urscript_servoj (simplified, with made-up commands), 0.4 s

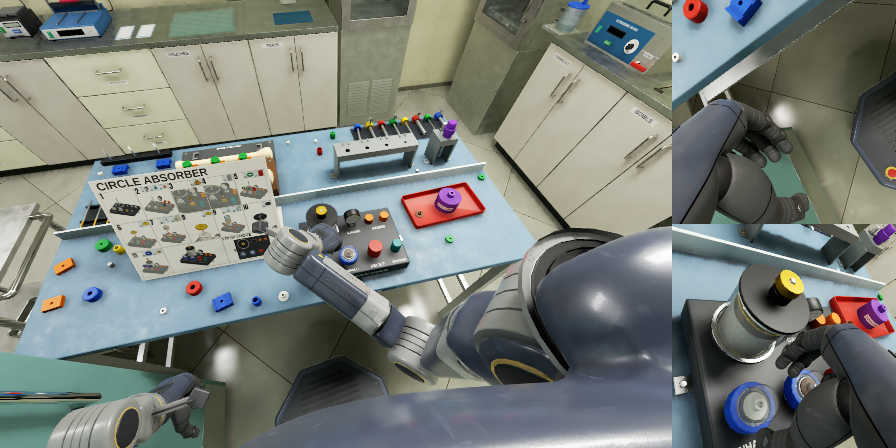R joints -31 12 -9 96 -36 -103 78, 420 -84 116, 0 0 -100, 66 -75 0, 59, tips 14 10 124, 24 84 125, 7 84 126, -10 41 62, -21 39 57. L joints -26 -51 26 133 19 -76 7, 157 253 93, -47 0 -88, -88 0 47, 40, tips 15 -19 124, 21 -74 125, 4 -74 126, -12 -75 122, -27 -77 109. Torso joints 739. Base. Head -18 56. Camera 99 -21 738, 53 -17 -83, -31 -95 0
right: servoj([-0.5405, 0.2123, -0.1526, 1.6705, -0.6358, -1.8023, 1.3630])
right: rq_move(99)
right: set_thumb([0.014, 0.010, 0.124])
right: set_index([0.024, 0.084, 0.125])
right: set_middle([0.007, 0.084, 0.126])
right: set_ring([-0.010, 0.041, 0.062])
right: set_little([-0.021, 0.039, 0.057])
left: servoj([-0.4479, -0.8964, 0.4622, 2.3230, 0.3372, -1.3280, 0.1206])
left: rq_move(149)
left: set_thumb([0.015, -0.019, 0.124])
left: set_index([0.021, -0.074, 0.125])
left: set_middle([0.004, -0.074, 0.126])
left: set_ring([-0.012, -0.075, 0.122])
left: set_little([-0.027, -0.077, 0.109])
set_torso([0.739])
set_base([0.000, 0.000, 0.0000])
set_head([-0.3191, 0.9828])

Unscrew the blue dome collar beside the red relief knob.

right: servoj([-0.4477, 0.1275, -0.0890, 1.7841, -0.6518, -1.7907, 1.2951])
right: set_ring([-0.010, 0.041, 0.065])
right: set_little([-0.021, 0.040, 0.059])
left: servoj([-0.4480, -0.8965, 0.4630, 2.3227, 0.3381, -1.3280, 0.1200])
left: rq_move(148)
left: set_thumb([0.015, -0.019, 0.125])
left: set_index([0.021, -0.074, 0.126])
set_base([0.000, 0.000, 0.0001])
